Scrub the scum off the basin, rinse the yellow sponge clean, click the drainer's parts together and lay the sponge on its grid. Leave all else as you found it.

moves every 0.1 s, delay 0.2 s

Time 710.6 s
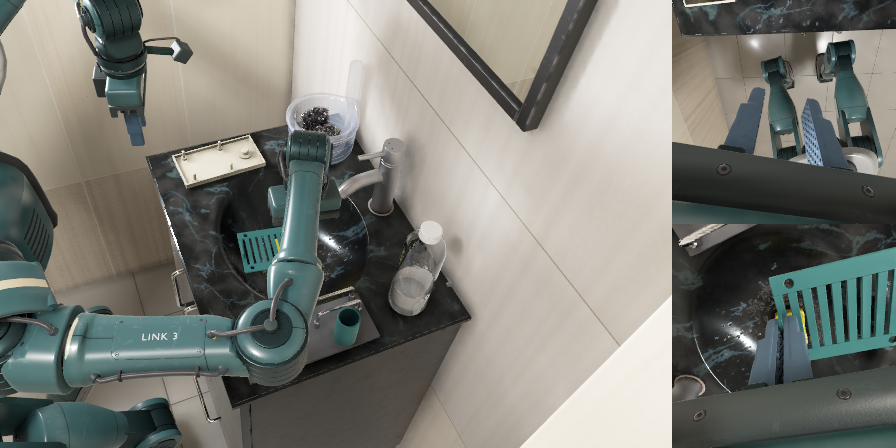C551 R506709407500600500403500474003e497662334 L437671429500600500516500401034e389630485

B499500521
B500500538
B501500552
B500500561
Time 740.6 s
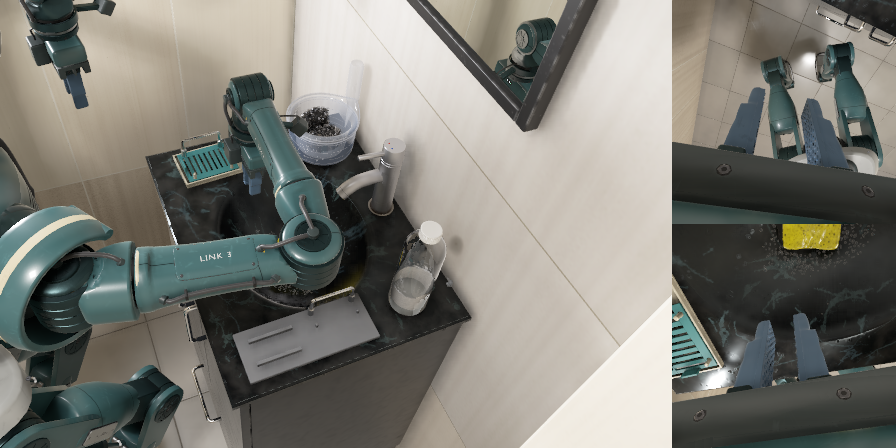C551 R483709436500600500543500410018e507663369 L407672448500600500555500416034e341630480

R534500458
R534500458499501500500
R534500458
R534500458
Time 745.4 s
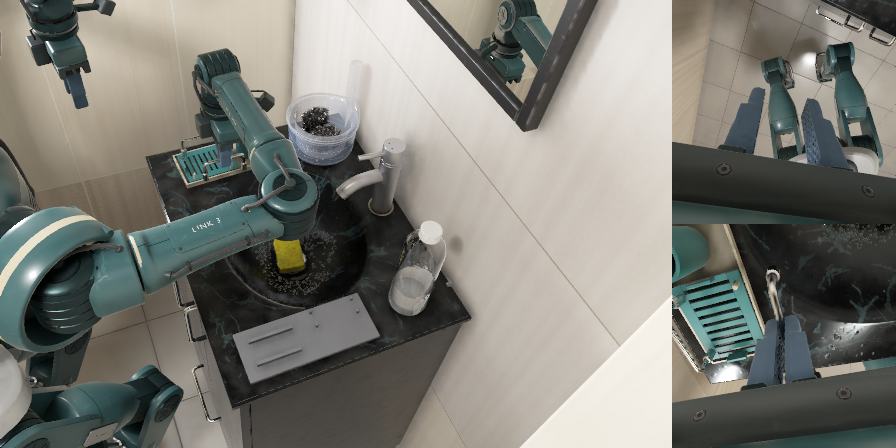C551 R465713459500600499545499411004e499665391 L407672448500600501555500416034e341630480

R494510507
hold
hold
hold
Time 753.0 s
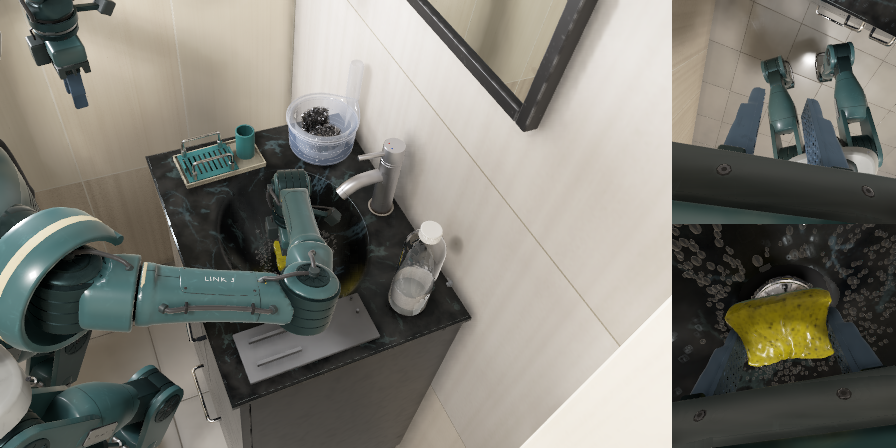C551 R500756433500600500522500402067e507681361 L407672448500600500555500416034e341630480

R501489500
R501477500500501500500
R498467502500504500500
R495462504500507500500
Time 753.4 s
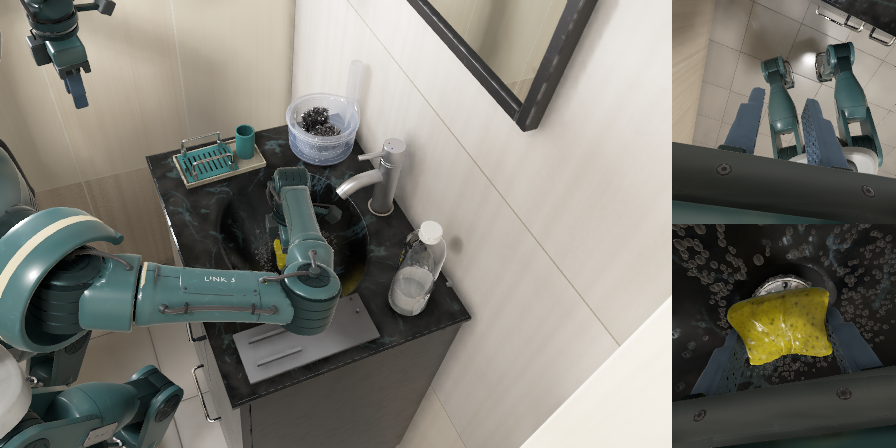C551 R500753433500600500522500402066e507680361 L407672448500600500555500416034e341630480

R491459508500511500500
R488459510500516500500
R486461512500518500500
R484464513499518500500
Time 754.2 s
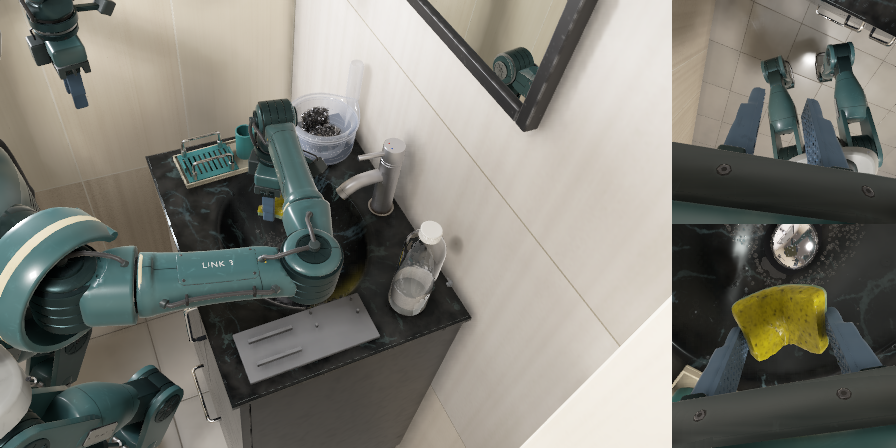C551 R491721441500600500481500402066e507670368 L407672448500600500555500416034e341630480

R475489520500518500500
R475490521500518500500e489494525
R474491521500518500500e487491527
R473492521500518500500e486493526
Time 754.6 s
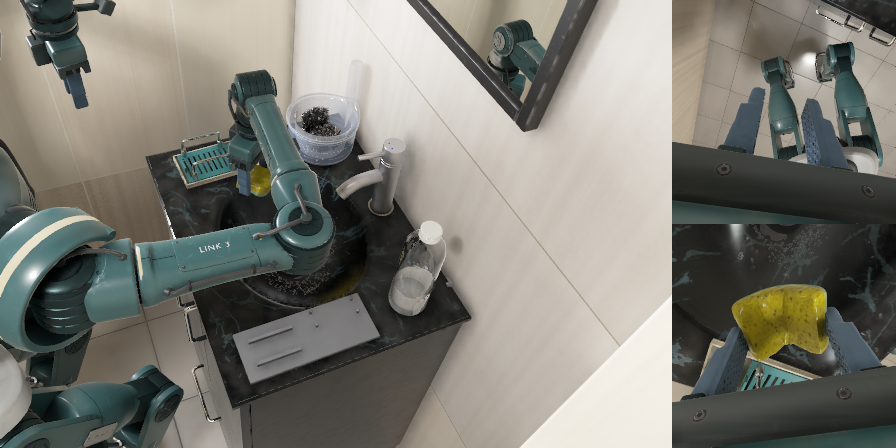C551 R481715450500600500456500410066e504668378 L407672448500600500555500416034e341630480

R474492521500518500500e484496526
R474491521500518500500
R474491522501518500500
R474492521501518499500
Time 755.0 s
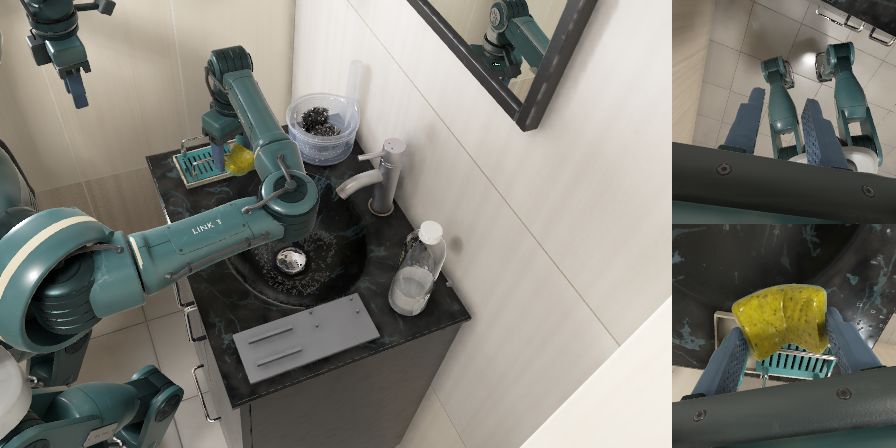C551 R470711460500600499433499426066e499665390 L407671448500600500555500416034e341630480

R474492521500517499500
R476494520500516500500
R482504515500512500500
R490513508501507500500
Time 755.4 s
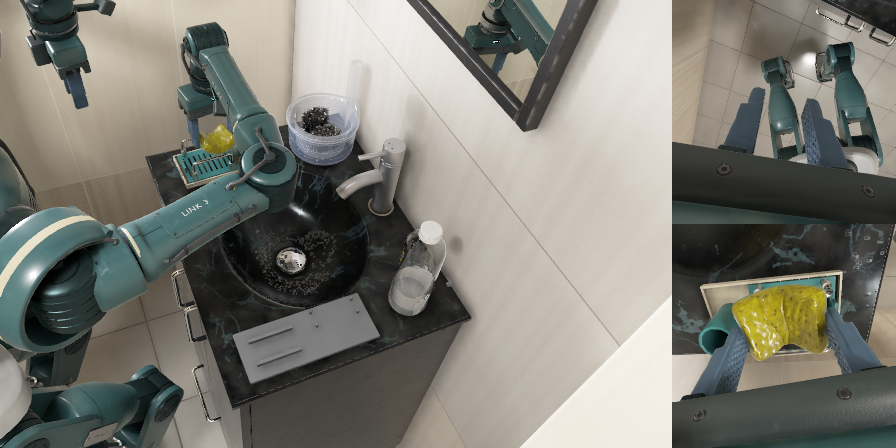C551 R459708470500600499416500446066e490663402 L407672448500600501555500416034e341630480

R496511503501503500500
hold
R499500500500500500500
R500500500
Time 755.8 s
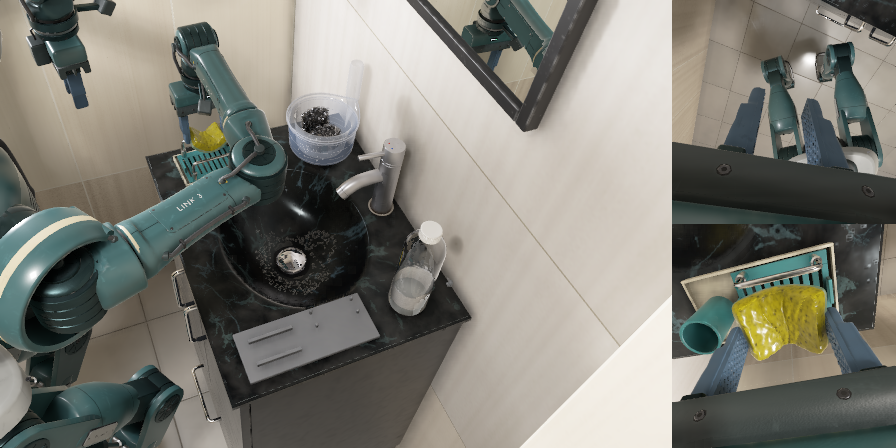C551 R455711474500600500411500455066e486664406 L407672448500600500555500416034e341630480

hold
hold
R500508500
R499517500
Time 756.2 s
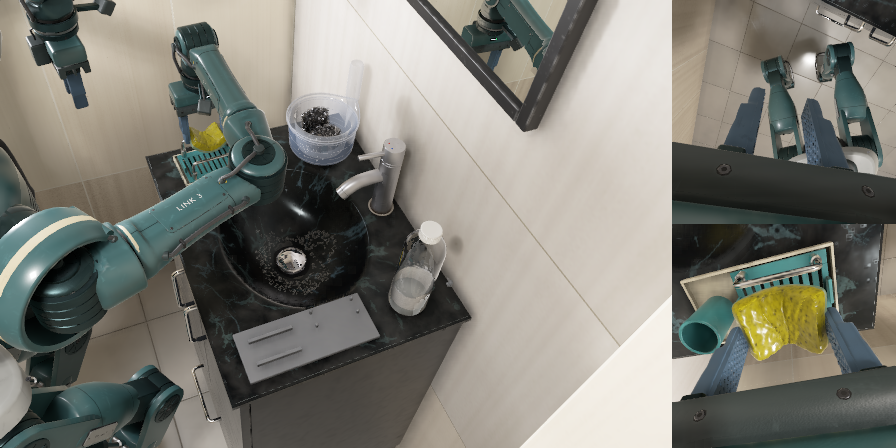C551 R455711474500600500411500455066e486664406 L407672448500600500555500416034e341630480

R500522499
R500522499
R500521500
R499518500
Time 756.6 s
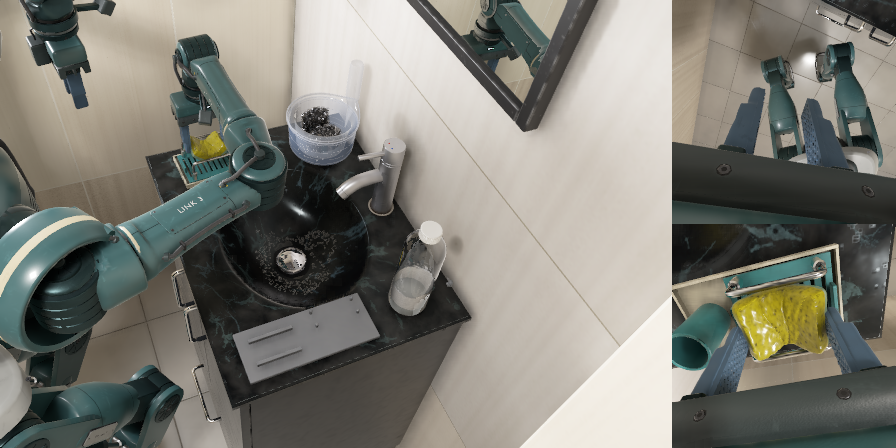C551 R455719473500600500411500455066e486667406 L407672448500600500555500416034e341630480

R500510500
R500503500
hold
hold
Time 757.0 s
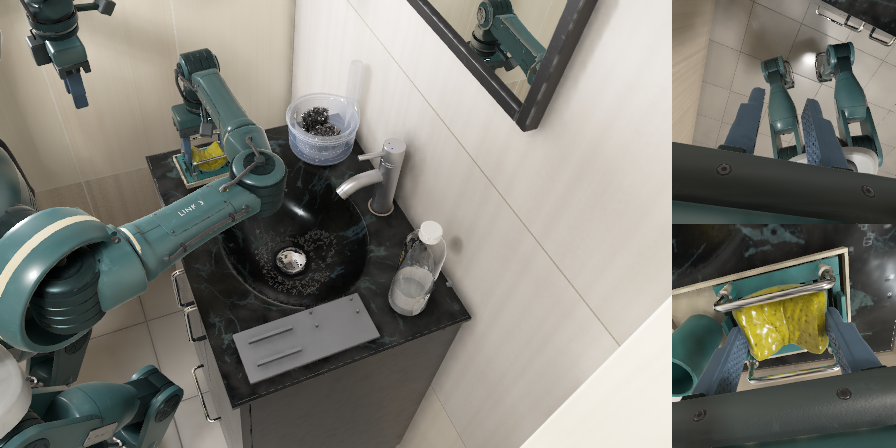C551 R455725474500600500411500455066e486671406 L407672448500600500555500416034e341630480

R500500500500500500523
hold
hold
hold
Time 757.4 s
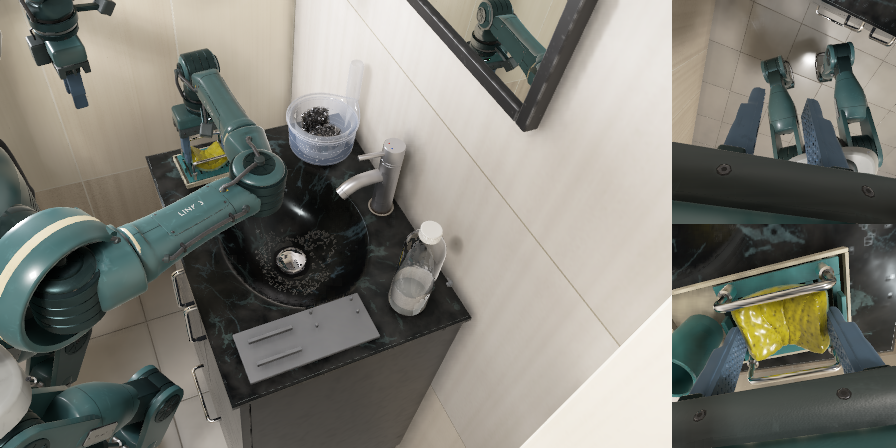C551 R455725474500600500411500455073e486671406 L407672448500600500555500416034e341630480

hold
hold
R500494500
R500485500
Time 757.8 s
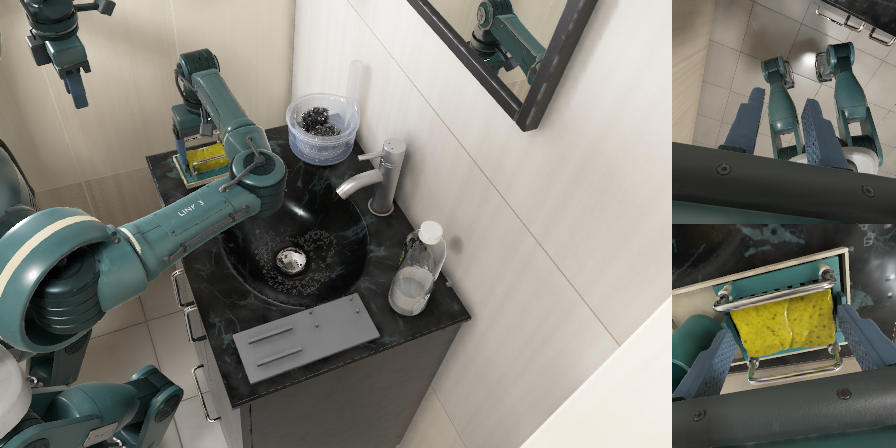C551 R455725474500600500411500455089e486671406 L407672448500600500555500416034e341630480

R500473500
R501463500
R500457500
R500457500
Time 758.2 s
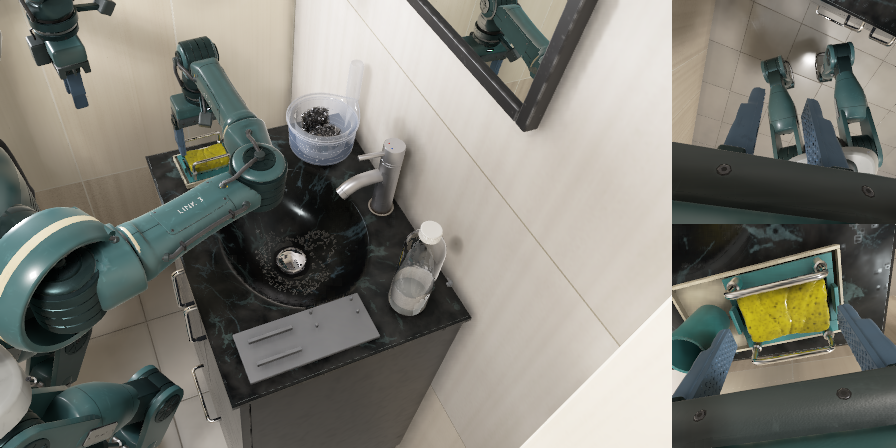C551 R455716474500600500411500455089e486668406 L407672448500600500555500416034e341630480

R500462501
R500471501
R500482500
hold
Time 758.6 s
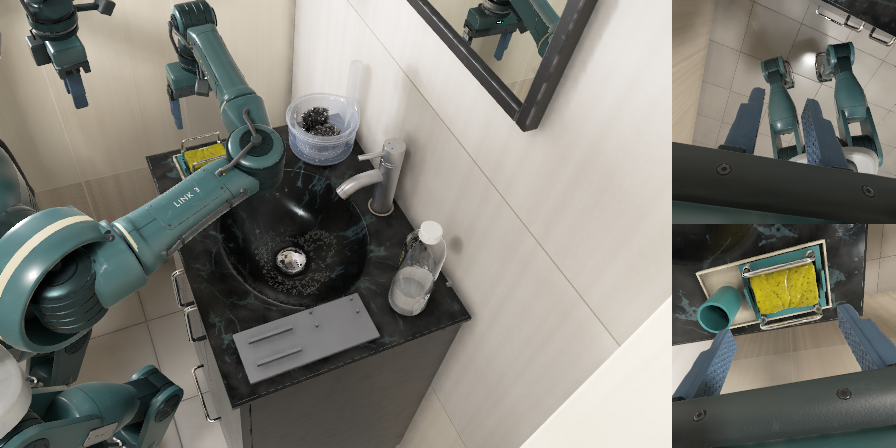C551 R455699474500600500411500455089e485659407 L407672448500600500555500416034e341630480

hold
hold
hold
hold
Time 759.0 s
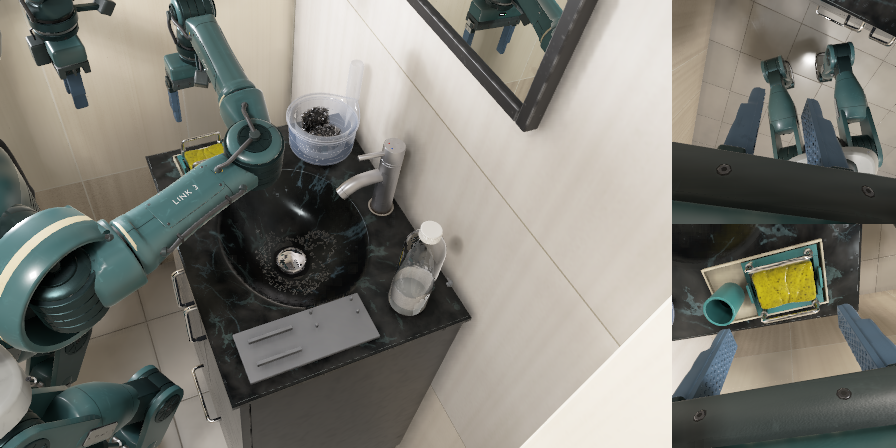C551 R455696473500600500411500454089e485657407 L407672448500600500555500416034e341630480

hold
hold
hold
hold
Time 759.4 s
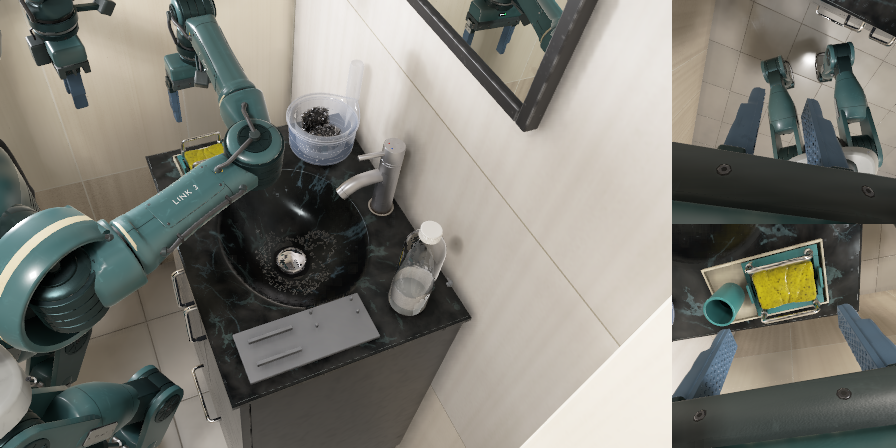C551 R455696473500600500411500455089e485657407 L407672448500600500555500416034e341630480

hold
hold
hold
hold
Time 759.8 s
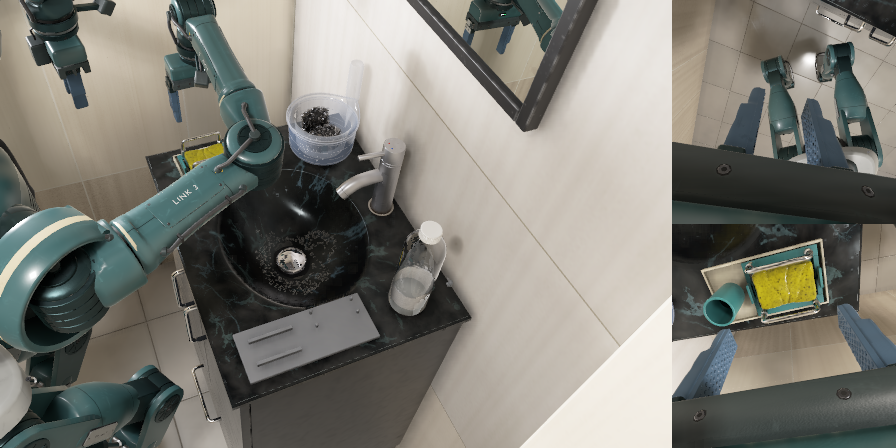C551 R455696473500600500411500455089e485657407 L407672448500600500555500416034e341630480

hold
hold
hold
hold
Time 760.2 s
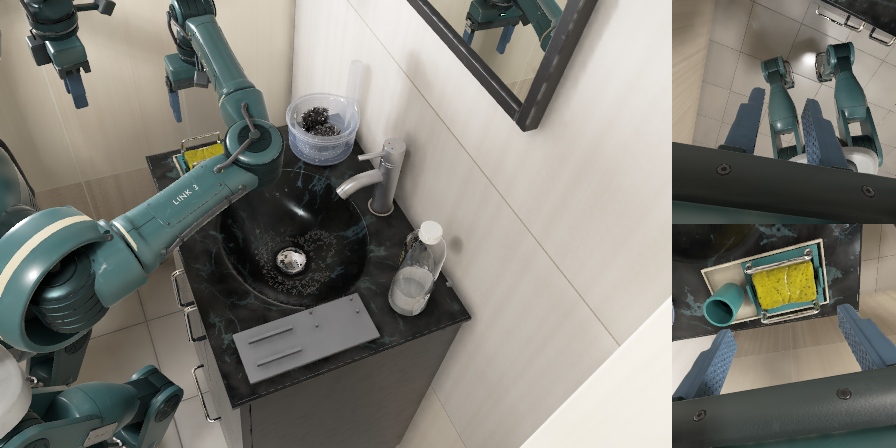C551 R455696473500600500411500455089e485657407 L407672448500600500555500416034e341630480

done
